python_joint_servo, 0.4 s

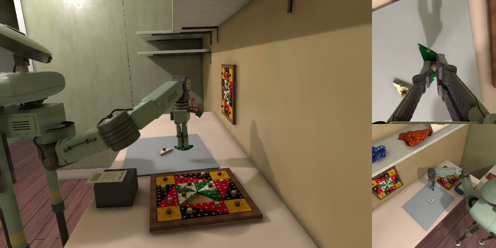R joints 41 109 -72 98 -68 103 76, 693 97 91, 0 1 -100, -23 -97 -1, 8. Torso joints 517. Base. Camera 668 -890 426, 4 97 -25, 100 -5 -4
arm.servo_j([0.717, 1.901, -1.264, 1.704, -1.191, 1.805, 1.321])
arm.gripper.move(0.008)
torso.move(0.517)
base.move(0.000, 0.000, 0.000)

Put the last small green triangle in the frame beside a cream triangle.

arm.servo_j([0.926, 1.876, -1.242, 1.721, -1.207, 1.830, 0.888])
torso.move(0.518)
